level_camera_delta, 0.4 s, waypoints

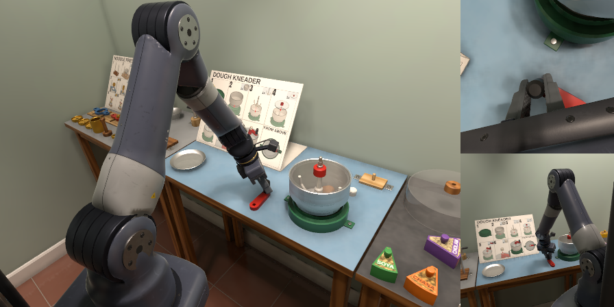R 51 578 721, 39 92 5, 14 0 -99, 21. Base. Camera 1390, -6 53 85, 99 11 0

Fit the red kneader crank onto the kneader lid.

R501477499500500500479 B500500500
